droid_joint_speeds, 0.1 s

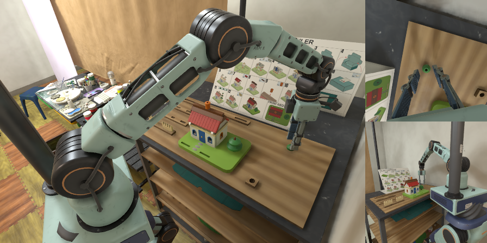R joints 5 55 5 65 -4 60 38, 664 -25 55, 0 0 -100, -62 -79 0, 44. Torso joints 310. Base. Camera 113 -353 598, 30 74 -61, 89 -45 -11

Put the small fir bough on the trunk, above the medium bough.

[0.00, 0.04, -0.01, 0.02, 0.00, -0.07, 0.00, 0.68, 0.000, 0.000, 0.000, 0.00]
